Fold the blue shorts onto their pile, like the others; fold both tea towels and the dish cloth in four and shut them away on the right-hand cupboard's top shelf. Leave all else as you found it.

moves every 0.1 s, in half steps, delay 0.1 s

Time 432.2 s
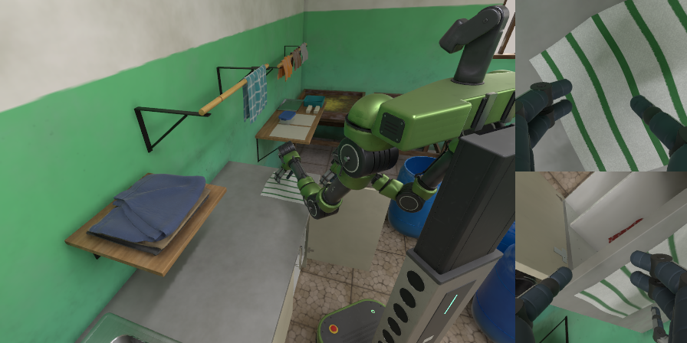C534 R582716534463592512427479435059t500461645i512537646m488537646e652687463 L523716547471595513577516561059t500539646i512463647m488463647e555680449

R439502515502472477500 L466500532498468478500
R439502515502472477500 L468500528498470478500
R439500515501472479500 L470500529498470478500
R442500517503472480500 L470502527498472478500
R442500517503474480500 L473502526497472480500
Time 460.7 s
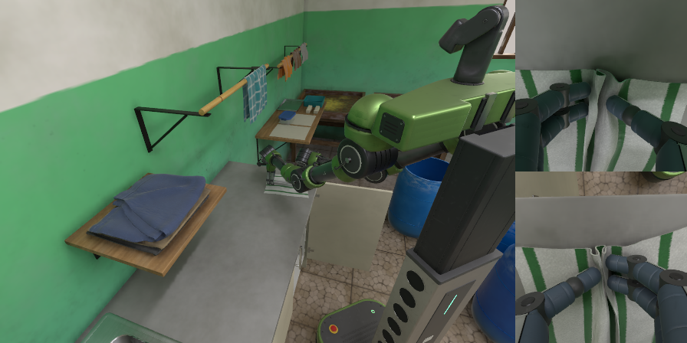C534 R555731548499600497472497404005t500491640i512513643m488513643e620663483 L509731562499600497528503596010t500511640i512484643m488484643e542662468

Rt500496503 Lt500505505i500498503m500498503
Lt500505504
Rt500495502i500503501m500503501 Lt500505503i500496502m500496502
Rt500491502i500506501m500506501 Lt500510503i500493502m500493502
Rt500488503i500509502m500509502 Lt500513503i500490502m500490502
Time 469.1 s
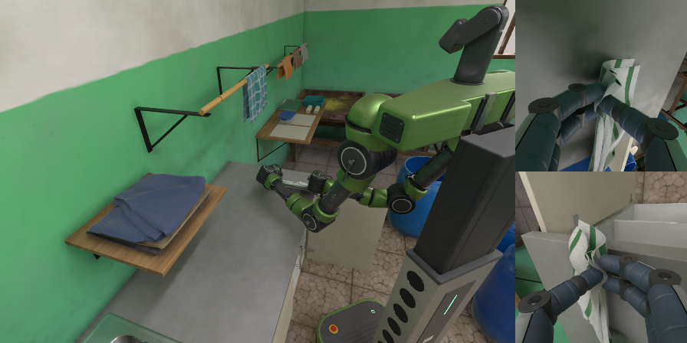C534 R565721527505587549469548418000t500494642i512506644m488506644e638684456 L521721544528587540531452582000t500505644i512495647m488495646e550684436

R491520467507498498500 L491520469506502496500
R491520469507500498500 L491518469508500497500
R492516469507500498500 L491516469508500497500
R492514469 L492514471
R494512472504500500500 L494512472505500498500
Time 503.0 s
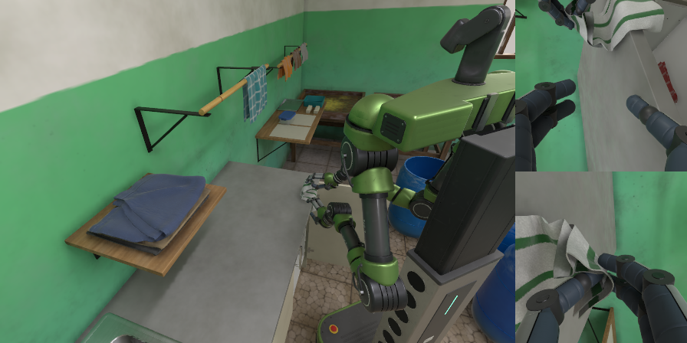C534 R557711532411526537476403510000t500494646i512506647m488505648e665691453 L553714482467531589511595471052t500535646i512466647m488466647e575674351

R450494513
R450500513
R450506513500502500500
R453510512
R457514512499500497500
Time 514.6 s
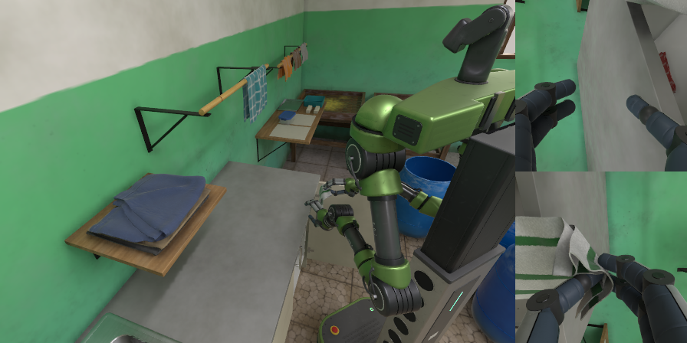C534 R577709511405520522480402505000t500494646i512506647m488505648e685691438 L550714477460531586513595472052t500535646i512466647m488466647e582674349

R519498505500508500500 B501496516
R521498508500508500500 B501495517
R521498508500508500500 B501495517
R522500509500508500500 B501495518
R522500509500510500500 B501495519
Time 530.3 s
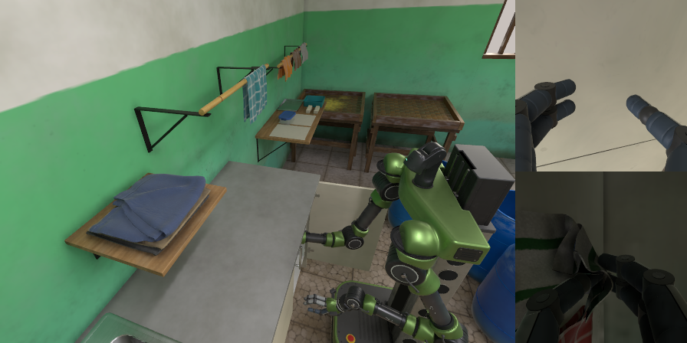C534 R479811500403524501476403500000t500494646i512506647m488505648e616787498 L545814419408531524530595492052t500535646i512466647m488466647e664774363

R442502500
R444504500499500497500
R447502499
R448502502
R449504500
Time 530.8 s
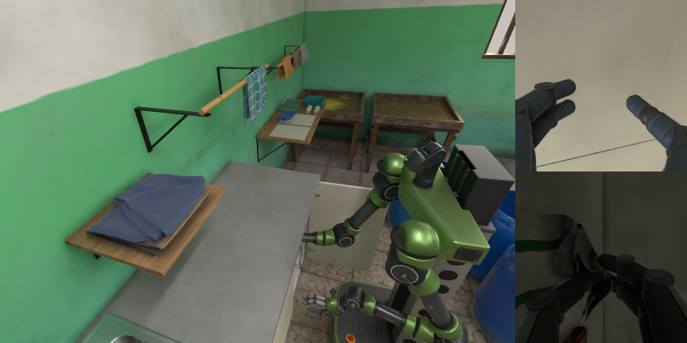C534 R467812500403526501474403501000t500494646i512506647m488505648e604782498 L545814419408531524530595492052t500535646i512466647m488466647e664774363

R451504501501500498500
R452504501
R452502501
R455502500
R457502501
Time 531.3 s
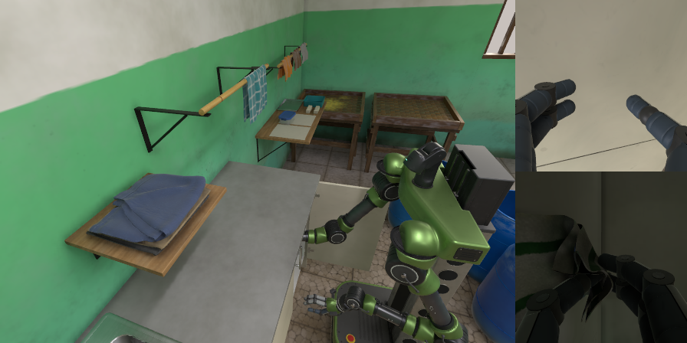C534 R456813500404527501473404500000t500494646i512506647m488505648e592775498 L545814419408531524530595492052t500535646i512466647m488466647e664774363

R460502500501500498500
R464502499
R477500500
hold
hold
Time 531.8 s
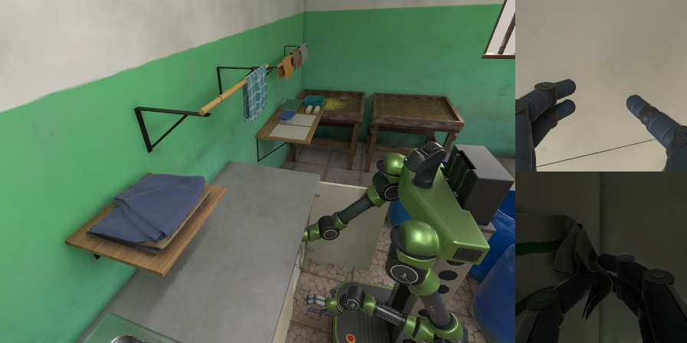C534 R448814500404527501473404500000t500494646i512506647m488505648e582766498 L545814419408531524530595492052t500535646i512466647m488466647e664774363

R502498501
hold
R502498501
R508498501498498499500
R517496500499498497500
R525496501
R530494501500500496500
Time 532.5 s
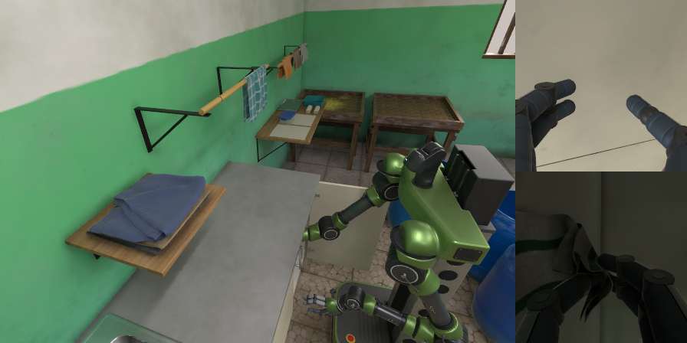C534 R449814500404529500471404500000t500494646i512506647m488505648e582767499 L545814419408531524530595492052t500535646i512466647m488466647e664774363

R534496500
R539494500500500496500
R541496499500500496500
R543494499500500496500
R543496499500500494500
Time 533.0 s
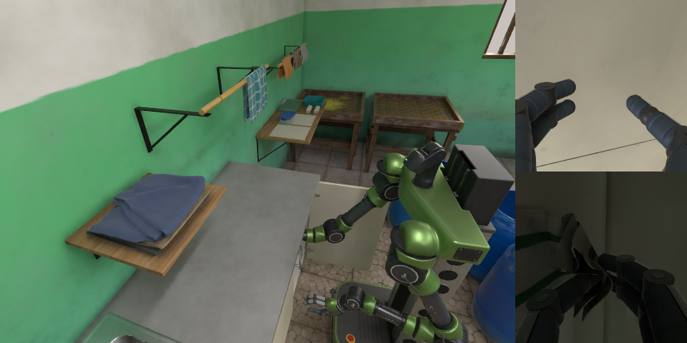C534 R457813500405532500468405500000t500494646i512506647m488505648e590773499 L545814419408531524530595492052t500535646i512466647m488466647e664774363

R545496500501500492500
R545496500501500492500
R545496500499500491500
R545500500500500489500
R542500501500500489500
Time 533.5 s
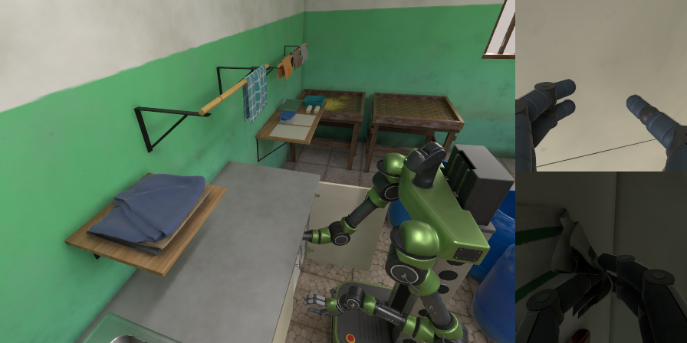C534 R467813500407538500462407500000t500494646i512506647m488505648e597778498 L545814419408531524530595492052t500535646i512466647m488466647e664774363

R540504500500500489500
R539504500500500489500
R537506499500500489500
R534506500501500492500
R528506500501500492500
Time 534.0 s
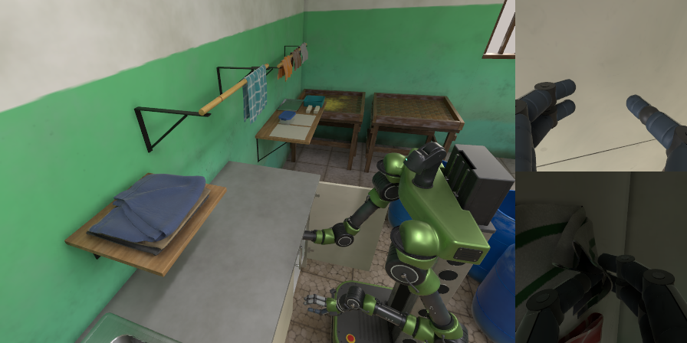C534 R475814500411545500455411500000t500494646i512506647m488505648e602781498 L545814419408531524530595492052t500535646i512466647m488466647e664774363

R525506501500500494500
R515502499500500496500
R508500501
hold
hold
hold
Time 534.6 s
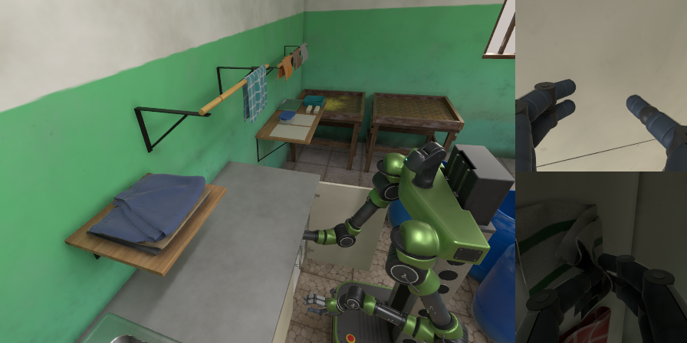C534 R479815500413549500451413500000t500494646i512506647m488505648e605782498 L545814419408531524530595492052t500535646i512466647m488466647e664774363

hold
R505500498500500496500
R510504497501500492500
R516506497501500487500
R519508496499500485500
R519510496500500483500
R519512496500500483500
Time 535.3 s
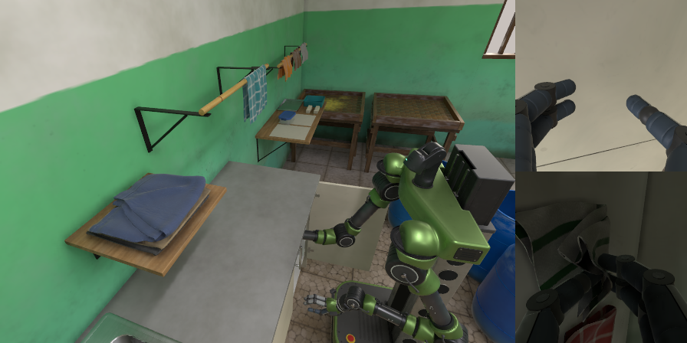C534 R481817499416554501446416500000t500494646i512506647m488505648e604782498 L545814419408531524530595492052t500535646i512466647m488466647e664774363

R516516497500500483500
R514520497499500485500
R510520497499500487500
R507520498501500487500
R504518500500500489500
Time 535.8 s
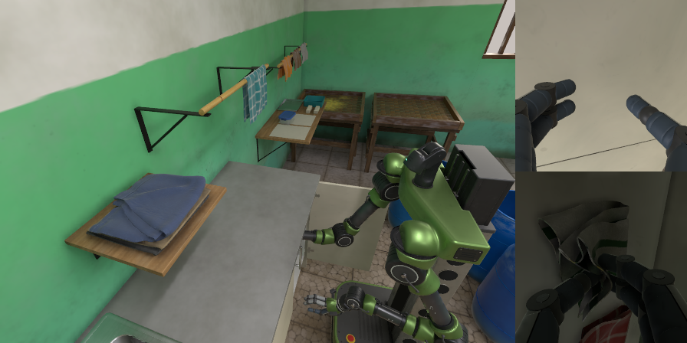C534 R484821499423564500436423500000t500494646i512506647m488505648e602781498 L545814419408531524530595492052t500535646i512466647m488466647e664774363

R504514500499500491500
hold
R504502501
R502500501
hold
hold
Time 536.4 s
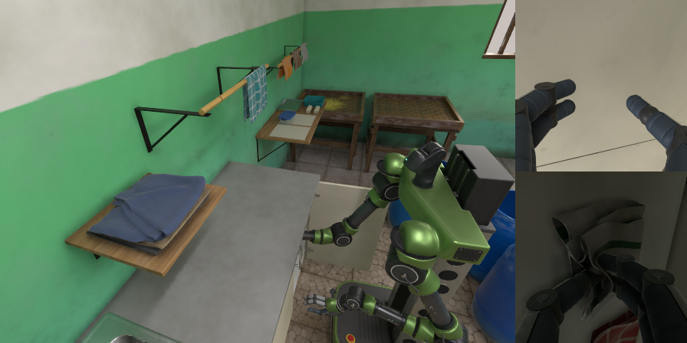C534 R485824499427568500432427501000t500494646i512506647m488505648e600780498 L545814419408531524530595492052t500535646i512466647m488466647e664774363

R500496500t500523487i500483491m500480489
R498496499t500513493i500490495m500488494
R496492500t500495498i500505499m500505498
R496492500t500497500i500502500m500502499
R493490502t500488500i500511500m500512499
R493490502t500493501i500506501m500507500
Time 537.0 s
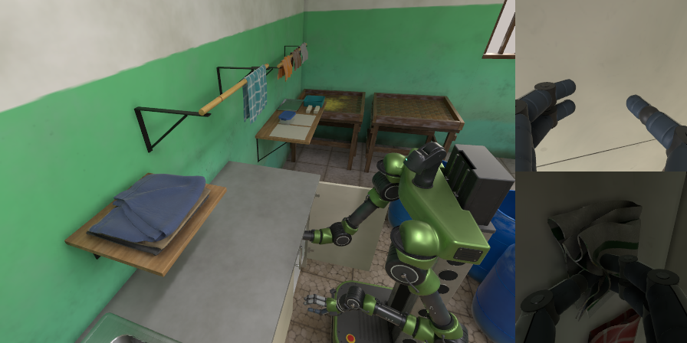C534 R484823498427568500432427501000t500492645i512508646m488507647e599779498 L545814419408531524530595492052t500535646i512466647m488466647e664774363

R494490500t500488500i500511500m500512500
R494490500t500497500i500503500m500503500
R494490500t500491500i500510500m500510500
R494490500t500492500i500509500m500509500
Rt500492500
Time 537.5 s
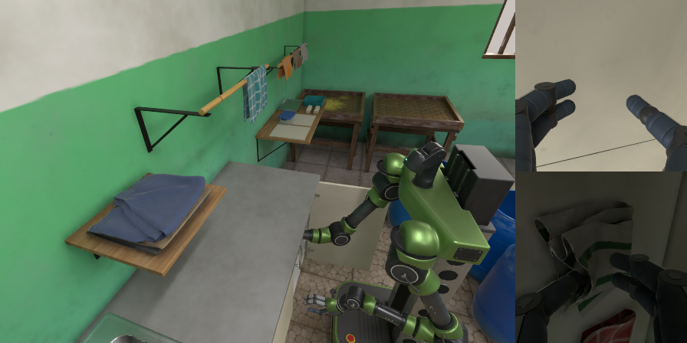C534 R483821499427568500432427501023t500479646i512519647m488519647e597778498 L545814419408531524530595492052t500535646i512466647m488466647e664774363

R500496500
R511498500
R521498501
R530498501
R534498500
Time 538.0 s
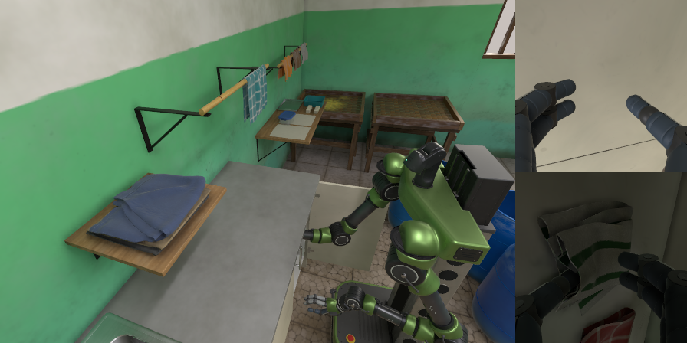C534 R484821498427568500432427501035t500473646i512525647m488526647e598779498 L545814419408531524530595492052t500535646i512466647m488466647e664774363

R539496500
R543492499
R547484501
R549480499i500501500
R547480501500500506500
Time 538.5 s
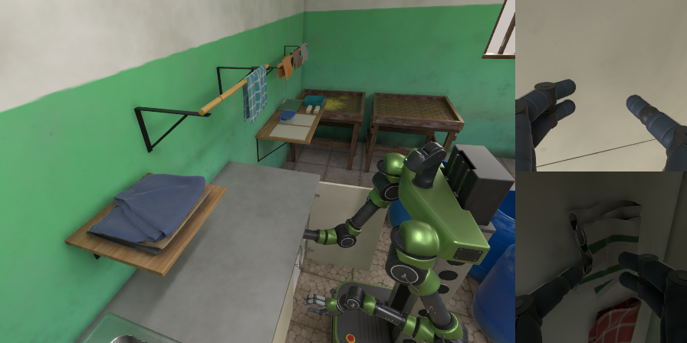C534 R492820498427568500432427501035t500473646i512525647m488526647e606783498 L545814419408531524530595492052t500535646i512466647m488466647e664774363

R544482504502500511500t500499500m500501500
R543482506500500517500i500501500
R545482506501500520500i500501500m500502500
R547482505501500520500t500499500m500501500
R547482505501500520500t500499500i500501500m500501500
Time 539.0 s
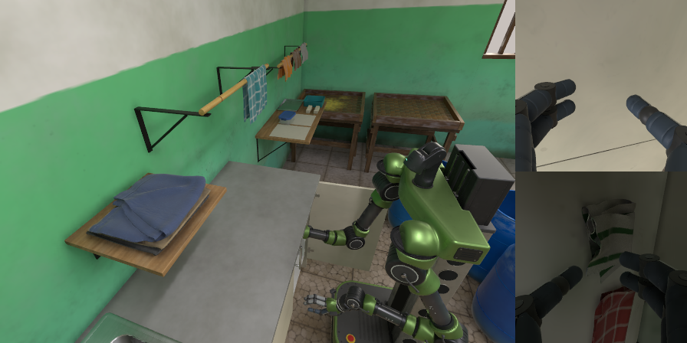C534 R503815499420561500439420500037t500472646i512527647m488527647e618788498 L545814419408531524530595492052t500535646i512466647m488466647e664774363

R545484504499500519500
R539486504499500519500
R527490502
hold
hold
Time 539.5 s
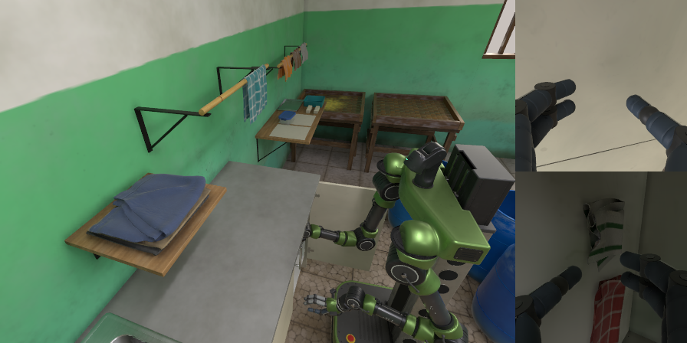C534 R511812500414550500450414500039t500471646i512527647m488527647e632791498 L545814419408531524530595492052t500535646i512466647m488466647e664774363

hold
R494502500501500498500
R488506498500500496500t500499500i500501500m500501500
R480510497500500494500
R476512495499500491500
R474514496500500489500
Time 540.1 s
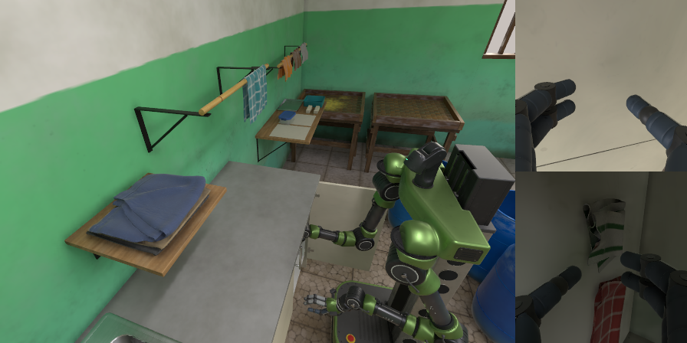C534 R509813500415552500448415500040t500471646i512528647m488528647e631791498 L545814419408531524530595492052t500535646i512466647m488466647e664774363

R474514496500500489500i500501500m500501500
R472514496500500489500
R472514496500500489500
R470512495500500489500
R472512496500500489500
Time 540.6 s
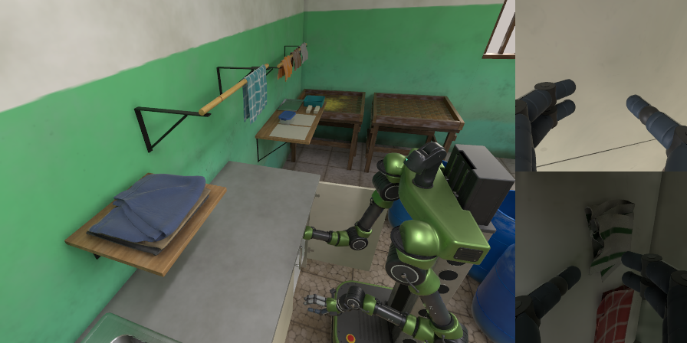C534 R503816499419559500441419500041t500471646i512529647m488529647e621789498 L545814419408531524530595492052t500535646i512466647m488466647e664774363

R469510497
R469510497500500494500
R471508498500500494500
R473506498
R475504499500500496500
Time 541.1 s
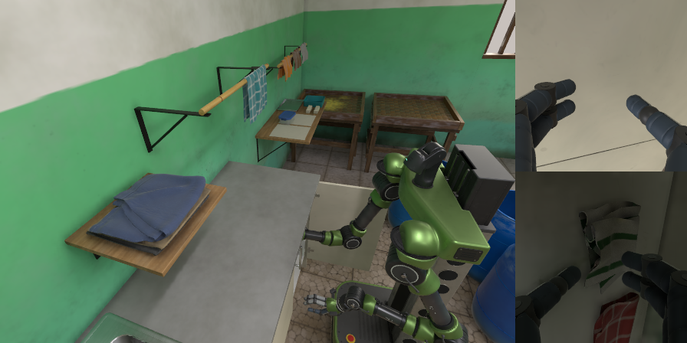C534 R496819498422563501437422500041t500471646i512529647m488529647e612786498 L545814419408531524530595492052t500535646i512466647m488466647e664774363

R477504500500500496500
R475502499
R475500499
R474498501
R476498502
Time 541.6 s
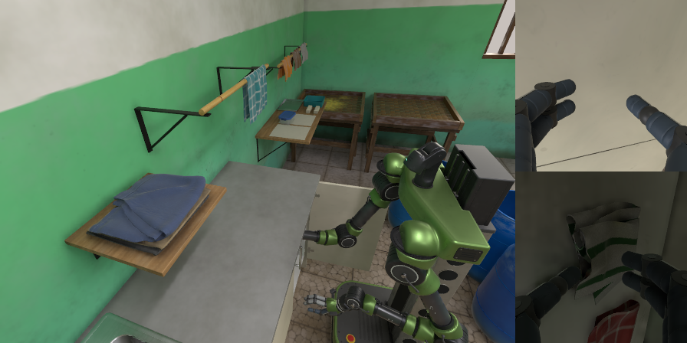C534 R491821498425566500434425501041t500471646i512529647m488529647e606783498 L545814419408531524530595492052t500535646i512466647m488466647e664774363

R475498503
R475498503
R477498504
R477498504
R485498505
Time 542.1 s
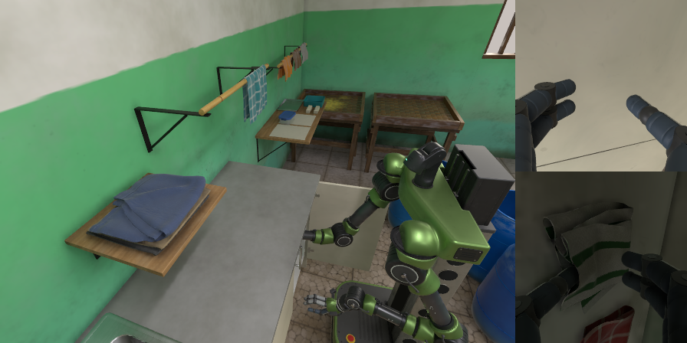C534 R485821498425566500434425501041t500471646i512529647m488529647e600780498 L545814419408531524530595492052t500535646i512466647m488466647e664774363

hold
hold
hold
R502498507
R501496515
R500496522
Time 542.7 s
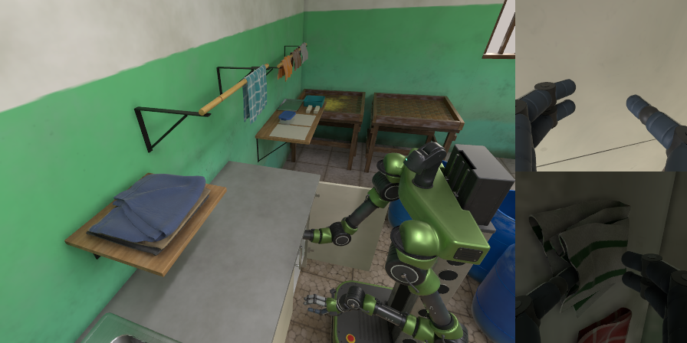C534 R482821499425566500434425501041t500471646i512529647m488529647e598779498 L545814419408531524530595492052t500535646i512466647m488466647e664774363

R502494524
R503494527
R504494529
R504494529
R505494527
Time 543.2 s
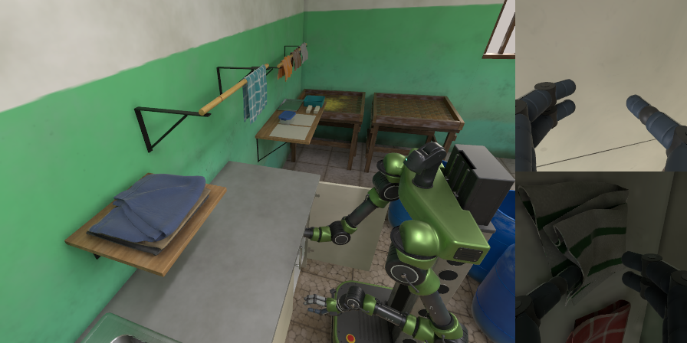C534 R482820504425566500434425501041t500471646i512529647m488529647e598779500 L545814419408531524530595492052t500535646i512466647m488466647e664774363

R505494527
R506496528
R508496529
R510496530
R513494528
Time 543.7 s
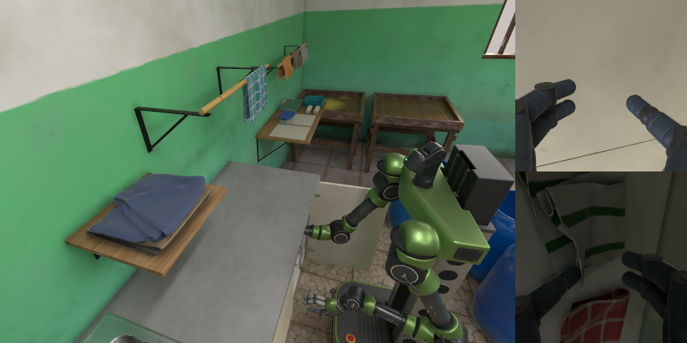C534 R483819510425566500434425501041t500471646i512529647m488529647e599779502 L545814419408531524530595492052t500535646i512466647m488466647e664774363

R516492525
R523488519
R528486515
R535488505501500503500
R537490493500500506500
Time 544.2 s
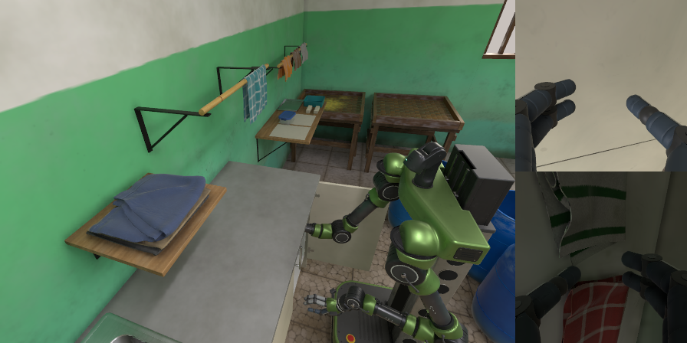C534 R487817516425566500434425501041t500471646i512529647m488529647e602781504 L545814419408531524530595492052t500535646i512466647m488466647e664774363

R541492483501500509500
R542492480500500511500
R545492477500500511500
R547492477498500510500
R546490475500500511500
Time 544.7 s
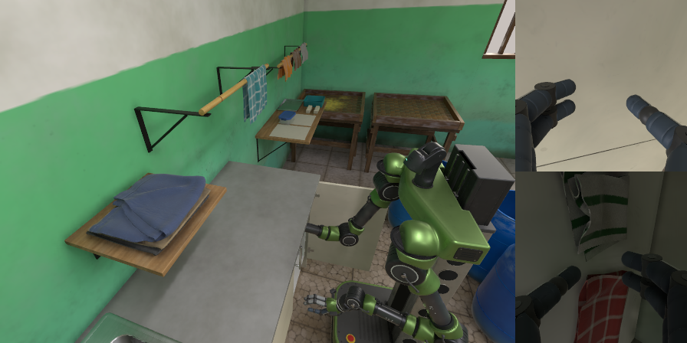C534 R496815513421561501439421500041t500471646i512529647m488529647e613786502 L545814419408531524530595492052t500535646i512466647m488466647e664774363

R546490475500500511500
R545490472500500511500
R545490472500500511500
R543490471500500511500
R539490472500500511500
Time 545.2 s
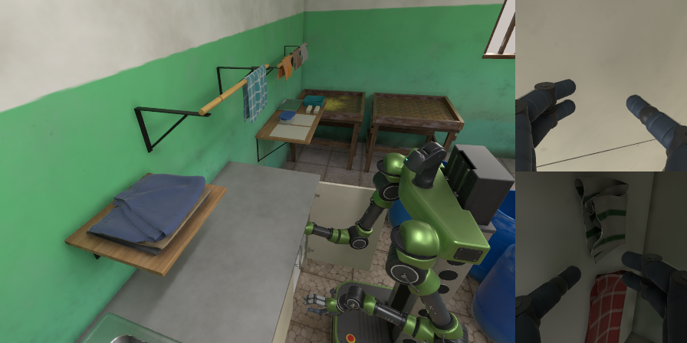C534 R505813507416555501445416500041t500471646i512529647m488529647e625790500 L545814419408531524530595492052t500535646i512466647m488466647e664774363

R536490473500500511500
R533492476499500508500
R523494483500500506500
hold
hold
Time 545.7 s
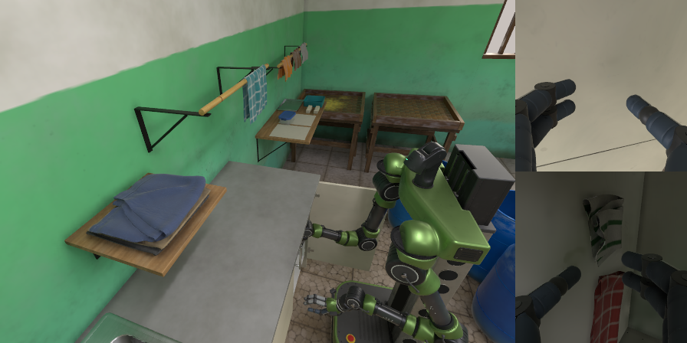C534 R512812502413549501451413501041t500471646i512529647m488529647e636791498 L545814419408531524530595492052t500535646i512466647m488466647e664774363

hold
R490500498
R475500497499500497500
R463500497
R458500499
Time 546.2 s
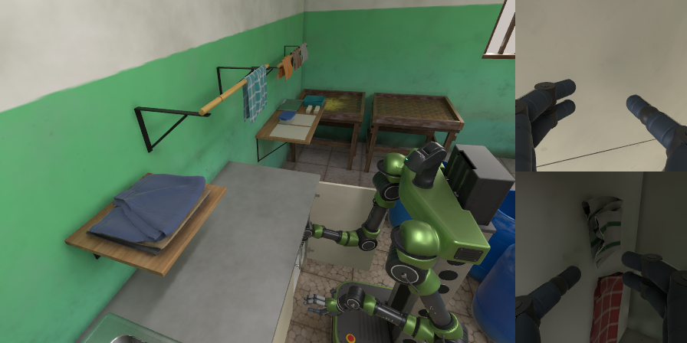C534 R512812501413549501451413500041t500471646i512529647m488529647e635791498 L545814419408531524530595492052t500535646i512466647m488466647e664774363

R456502498501500496500
R454502497
R450500496500500496500
R450502496
R448502497500500496500
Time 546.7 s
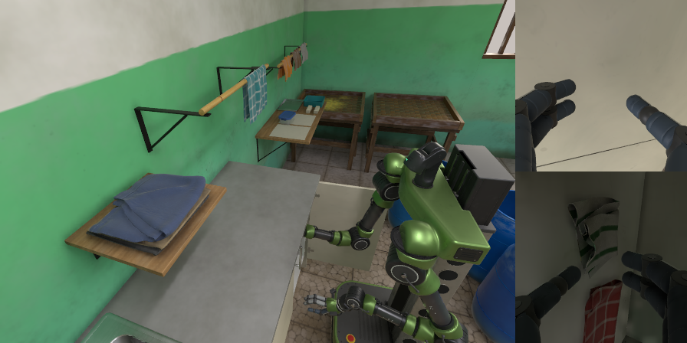C534 R503812501414551501449414500041t500471646i512529647m488529647e624789498 L545814419408531524530595492052t500535646i512466647m488466647e664774363

R449502498
R448500497500500496500
R449500498500500496500
R449500498500500494500
R451502501500500494500
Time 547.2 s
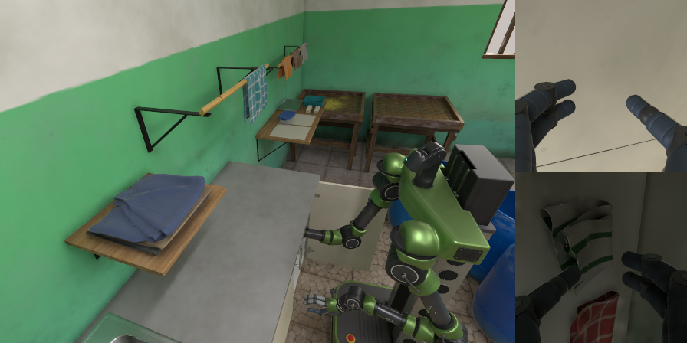C534 R490813500416554501446416501041t500471646i512529647m488529647e612785498 L545814419408531524530595492052t500535646i512466647m488466647e664774363

R455504500501500492500
R459508501500500489500
R470512501501500487500
R480518503499500487500
R491520501501500487500
